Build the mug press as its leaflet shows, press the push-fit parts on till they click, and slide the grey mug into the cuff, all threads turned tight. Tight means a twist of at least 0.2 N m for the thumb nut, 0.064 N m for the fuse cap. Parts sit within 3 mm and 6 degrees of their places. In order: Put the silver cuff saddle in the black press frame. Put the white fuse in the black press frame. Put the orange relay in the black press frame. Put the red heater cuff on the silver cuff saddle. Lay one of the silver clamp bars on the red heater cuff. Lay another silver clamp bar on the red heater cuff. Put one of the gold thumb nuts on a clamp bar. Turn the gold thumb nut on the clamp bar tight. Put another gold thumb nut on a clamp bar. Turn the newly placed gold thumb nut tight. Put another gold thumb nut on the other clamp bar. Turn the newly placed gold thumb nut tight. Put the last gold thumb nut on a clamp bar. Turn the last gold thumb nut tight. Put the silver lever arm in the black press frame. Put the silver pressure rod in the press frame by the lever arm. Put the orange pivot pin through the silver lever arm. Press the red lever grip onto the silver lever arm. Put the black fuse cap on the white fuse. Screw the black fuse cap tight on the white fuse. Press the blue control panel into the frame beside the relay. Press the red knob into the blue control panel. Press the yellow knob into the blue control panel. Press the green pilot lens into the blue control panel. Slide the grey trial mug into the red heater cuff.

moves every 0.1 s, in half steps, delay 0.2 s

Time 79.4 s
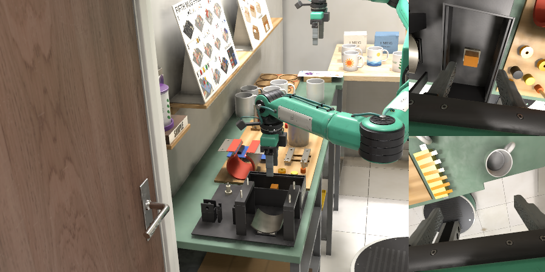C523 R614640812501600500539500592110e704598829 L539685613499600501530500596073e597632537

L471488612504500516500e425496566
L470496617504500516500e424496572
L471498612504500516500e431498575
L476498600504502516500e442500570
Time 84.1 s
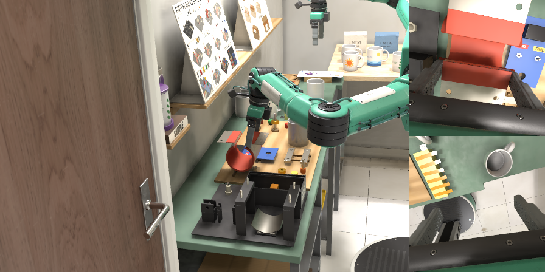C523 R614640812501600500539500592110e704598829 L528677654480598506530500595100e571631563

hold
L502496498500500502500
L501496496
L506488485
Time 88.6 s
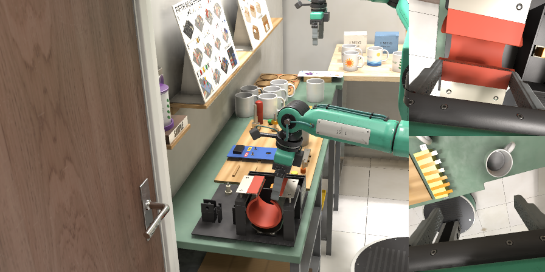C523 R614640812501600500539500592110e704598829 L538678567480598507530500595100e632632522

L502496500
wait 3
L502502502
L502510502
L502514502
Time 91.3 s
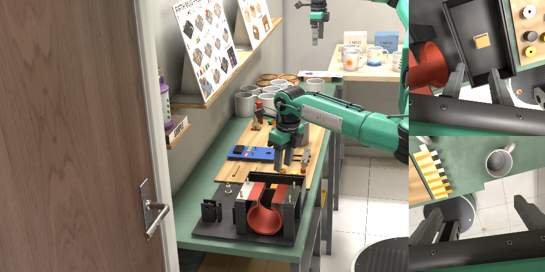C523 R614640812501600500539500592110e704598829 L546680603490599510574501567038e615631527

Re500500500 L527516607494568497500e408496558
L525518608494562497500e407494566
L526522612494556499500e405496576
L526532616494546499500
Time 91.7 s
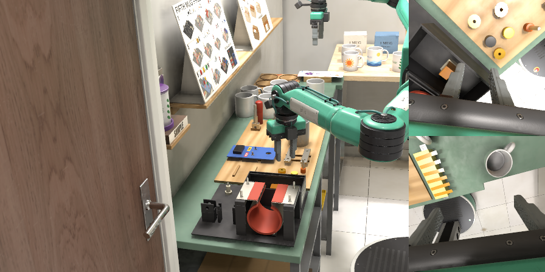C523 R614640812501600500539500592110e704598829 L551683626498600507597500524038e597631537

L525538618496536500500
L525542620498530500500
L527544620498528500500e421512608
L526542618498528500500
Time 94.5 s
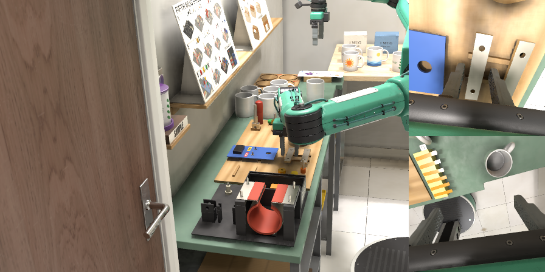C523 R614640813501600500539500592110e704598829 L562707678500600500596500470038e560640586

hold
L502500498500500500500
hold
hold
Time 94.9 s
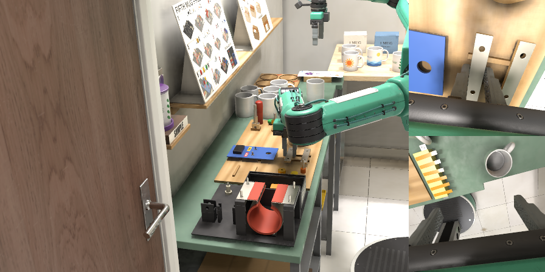C523 R614640813501600500539500592110e704598829 L562707678499600501596501470022e561640585

hold
L500490500
L500478500
L500458500
L502448498e498470500
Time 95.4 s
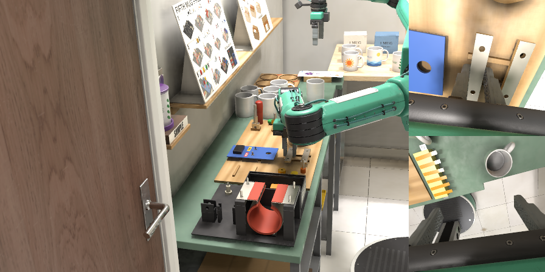C523 R614640813501600500539500592110e704598829 L562707678500600500596500470022e560640585

L502452498
L502466498
L500480498
hold
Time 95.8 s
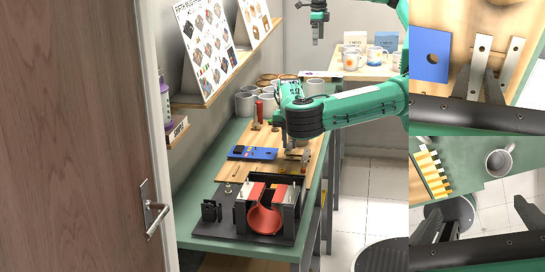C523 R614640813501600500539500592110e704599829 L562698678499600500596501470022e560635585

hold
hold
L496492484
L488484465
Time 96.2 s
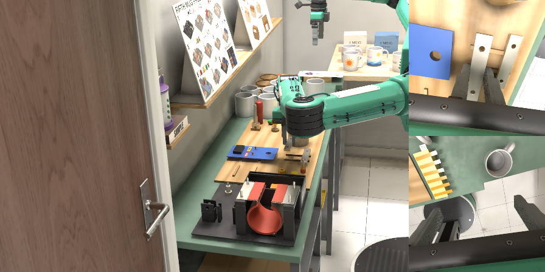C523 R614640813501600500539500592110e704598829 L562696678500600500595500470022e560634585

L474472435
L463462410
L455456393
L452454389e556478411
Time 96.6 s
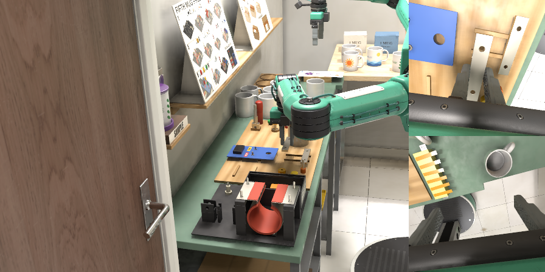C523 R614640813501600499539500592110e704599829 L558692669500600500595501470022e563633578

L452454389
L452454387
L452460385
L452466387
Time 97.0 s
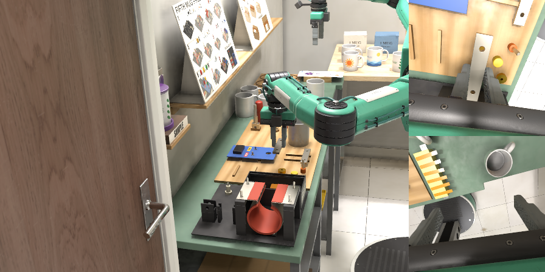C523 R614640812501600500539500592110e704598829 L548683646500600501595501470022e575629559

L450472387
L450478385e551494455
L452480385
L452478385
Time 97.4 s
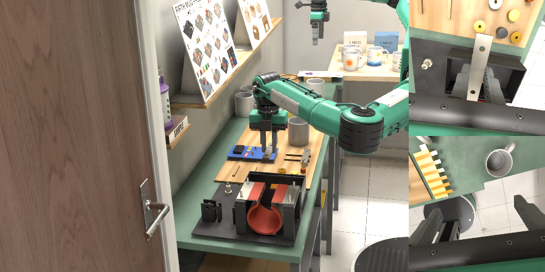C523 R614640812501600500539500592110e704598829 L537677623500600501595501470022e587630545

L452480385
L450482385
L450484387500500502500
L452488391
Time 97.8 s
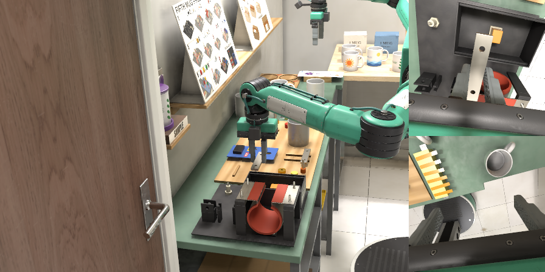C523 R614640812501600500539500592110e704598829 L527673599500600501595500470022e596629538

L460500406
L469508425
L481512456
L492510481
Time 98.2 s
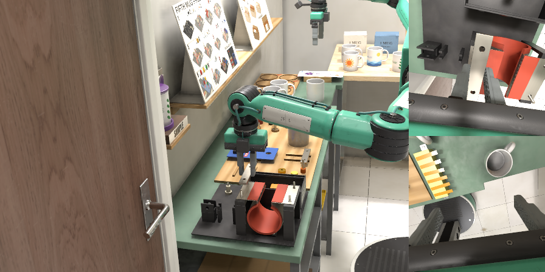C523 R614640812501600500539500592110e704598829 L517672577499600502595501470022e600630535

hold
hold
hold
hold
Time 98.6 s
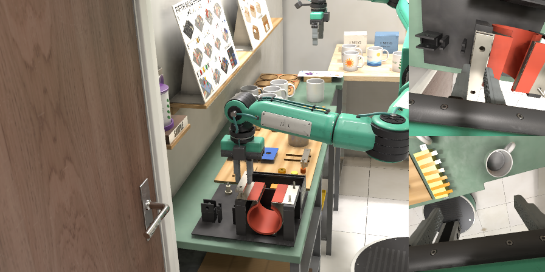C523 R614640812501600500539500592110e704598829 L515674573499600501595501470022e601631535

hold
L502496504
hold
L502496504
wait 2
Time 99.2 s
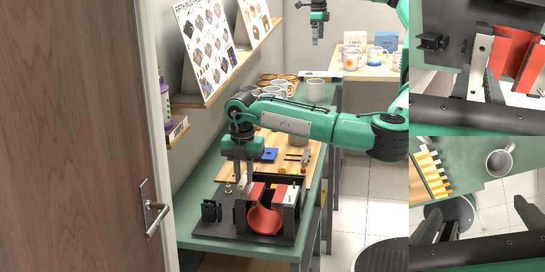C523 R614640812501600500539500592110e704598829 L515674573499600501595501470022e601631535

L502500502
L504502501
L504504501
L502502500
L502504500
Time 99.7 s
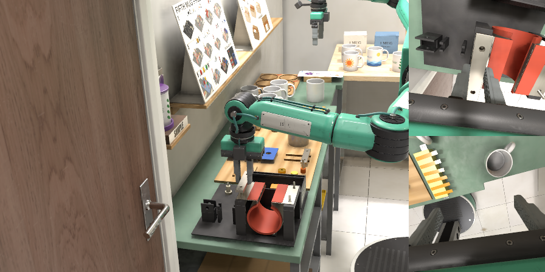C523 R614640812501600500539500592110e704598829 L516675574499600501595501470022e601631535

L502506500
hold
hold
L502496502
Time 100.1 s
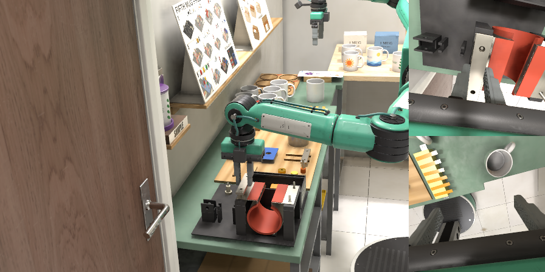C523 R614640812501600500539500592110e704598829 L515677574499600501595501470022e601631535

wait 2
L502502500
L504508500
L504512500
L502512500
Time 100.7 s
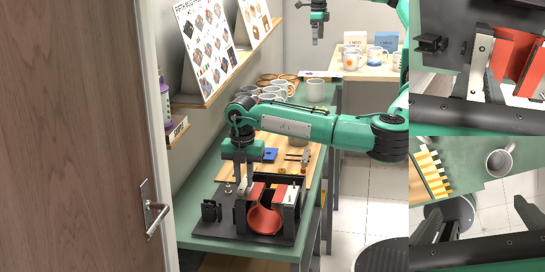C523 R614640812501600500539500592110e704598829 L515677574499600501595501470022e601631535

L502510502
L502506502500500500513
hold
hold
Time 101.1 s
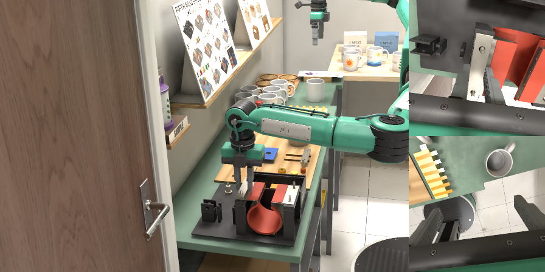C523 R614640812501600500539500592110e704598829 L515680574499600501595501470022e601631535

hold
L502496500
L502488500
L502480502
L505470505
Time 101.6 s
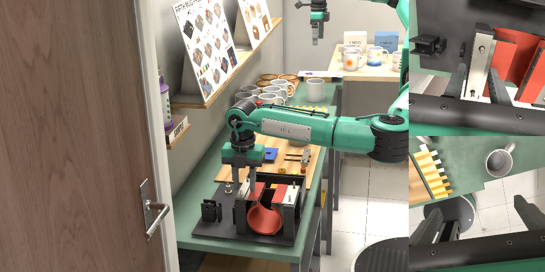C523 R614640812501600500539500592110e704598829 L516680574499600501595501470035e601631535

L510466515500500500504
L525468537
L540476562e499492504
L553482584e499490504
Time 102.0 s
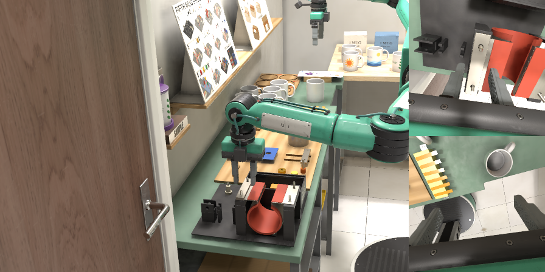C523 R614640812501600500539500592110e704598829 L516675575499600501595501470039e601631535

L561484599
L565486607
L565486607
L565486605
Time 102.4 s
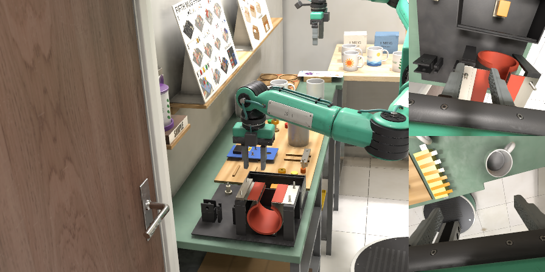C523 R614640812501600500539500592110e704598829 L526671591499600501595501470039e600629535

L563488603
L563492603
L563498601500500498500e452490538
L560506597e451484542
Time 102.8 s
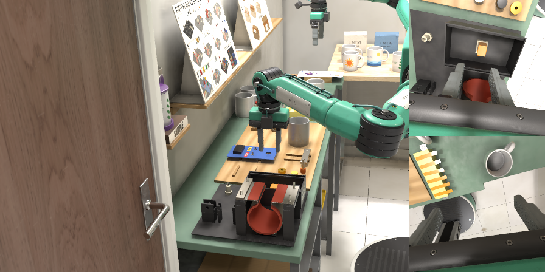C523 R614640812501600500539500592110e704598829 L539669613499600501595501470039e595629539

L560518595
L558538594
L555554590
L555564588
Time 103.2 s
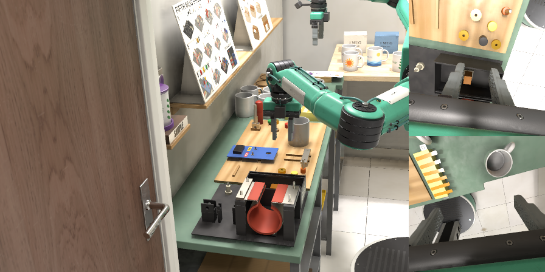C523 R614640812501600500539500592110e704598829 L552671633499600500596501470039e585627547

L555568586
L555570586e444520573
L553570586
L550564582
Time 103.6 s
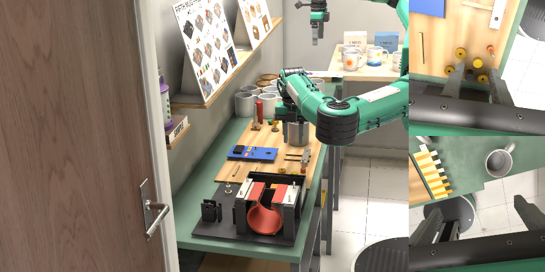C523 R614640812501600500539500592110e704598829 L563683652500600500596500471039e574630559

L549560575
L537546556
L524528535
L512512515
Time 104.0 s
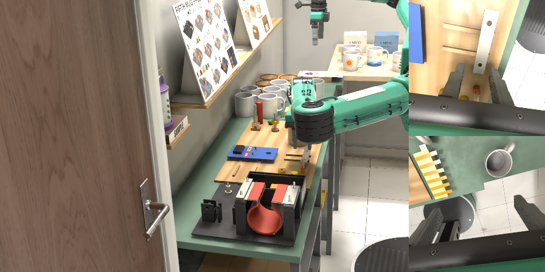C523 R614640813501600500539500592110e704598829 L573698669500600500596500470039e564635577

L504504503
hold
hold
hold
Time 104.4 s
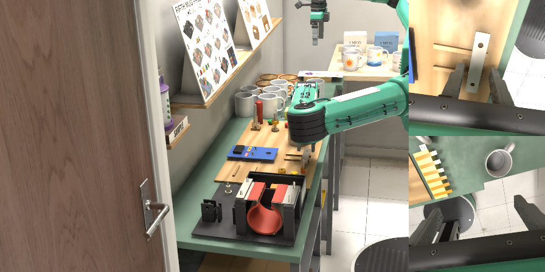C523 R614640813501600500539500592110e704598829 L576702674500600500596500470039e561638583

hold
L501498496
hold
L500498496
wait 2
